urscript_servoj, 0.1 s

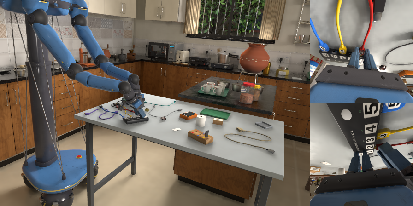R joints -1 33 53 28 -62 -55, 703 -109 40, 39 42 -82, -75 67 -2, 11. L joints -22 38 44 8 -61 -22, 661 -55 24, 29 -26 -92, 66 75 0, 19. Torso joints 705. Base. Camera 1101 -1439 556, -23 93 -30, 96 26 6
servoj([-0.0218, 0.5676, 0.9192, 0.4854, -1.0859, -0.9662]) # right
rq_move(224) # right
servoj([-0.3918, 0.6673, 0.7697, 0.1450, -1.0726, -0.3797]) # left
rq_move(205) # left
set_torso([0.705])
set_base([0.000, 0.000, 0.0000])

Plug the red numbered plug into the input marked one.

servoj([-0.0251, 0.5870, 0.8410, 0.4905, -1.0540, -0.9856]) # right
rq_move(222) # right
servoj([-0.3882, 0.6642, 0.7679, 0.1620, -1.0510, -0.3928]) # left
rq_move(255) # left
